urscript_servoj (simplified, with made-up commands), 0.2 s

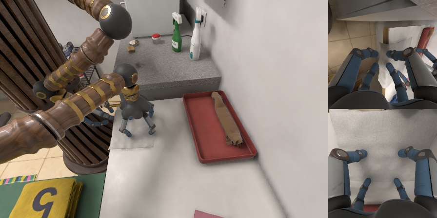R joints 38 73 -106 115 68 -83 10, 551 -80 839, 0 0 -100, 34 94 0, 119, tips 0 -70 179, 71 0 179, 0 70 179, -69 0 179. L joints -23 83 -129 120 59 -106 43, 360 -75 829, 64 29 -71, 16 86 49, 40, tips 0 30 179, 29 0 179, 0 -30 179, -29 0 179. Torso joints 347. Base. Camera 834 -444 1419, -26 62 -74, 94 33 -5
right: servoj([0.6711, 1.2816, -1.8459, 2.0060, 1.1848, -1.4525, 0.1733])
right: rq_move(99)
right: set_thumb([0.000, -0.070, 0.179])
right: set_index([0.071, 0.000, 0.179])
right: set_middle([0.000, 0.070, 0.179])
right: set_ring([-0.069, 0.000, 0.179])
left: servoj([-0.4000, 1.4541, -2.2489, 2.0984, 1.0384, -1.8485, 0.7561])
left: rq_move(203)
left: set_thumb([0.000, 0.030, 0.179])
left: set_index([0.029, 0.000, 0.179])
left: set_middle([0.000, -0.030, 0.179])
left: set_ring([-0.029, 0.000, 0.179])
set_torso([0.347])
set_base([0.000, 0.000, 0.0000])

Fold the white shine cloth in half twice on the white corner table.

right: servoj([0.6674, 1.2806, -1.8413, 1.9785, 1.1949, -1.4493, 0.1507])
right: set_thumb([0.000, -0.069, 0.179])
right: set_index([0.069, 0.000, 0.179])
right: set_ring([-0.072, 0.000, 0.180])
left: servoj([-0.4003, 1.4531, -2.2499, 2.0942, 1.0362, -1.8460, 0.7534])
left: set_thumb([0.000, 0.029, 0.179])
left: set_index([0.030, 0.000, 0.179])
left: set_ring([-0.030, 0.000, 0.179])
set_base([0.000, 0.000, 0.0004])
